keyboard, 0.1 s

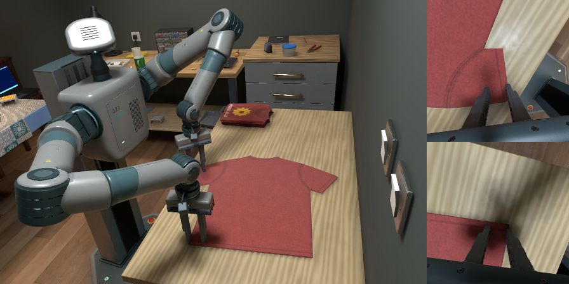R -131 758 717, 0 100 0, -98 0 22, 36. L -140 758 1073, 0 100 0, -94 0 -33, 35. Base. Camera 1572, -5 51 86, 99 10 0

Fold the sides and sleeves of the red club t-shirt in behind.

R> d1 x6 L> d1 x4
